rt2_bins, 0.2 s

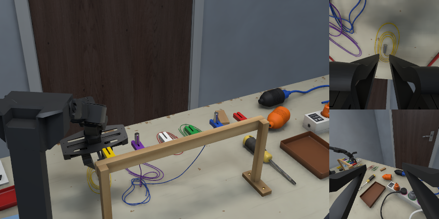R 268 -500 317, 72 69 -10, 68 -73 -10, 66. L 434 287 60, 33 -11 -94, 8 99 -9, 18. Camera -404 472 739, 78 -34 -53, -39 -92 1

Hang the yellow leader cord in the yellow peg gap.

0 128 128 128 128 128 128 0 129 127 124 128 127 127 185
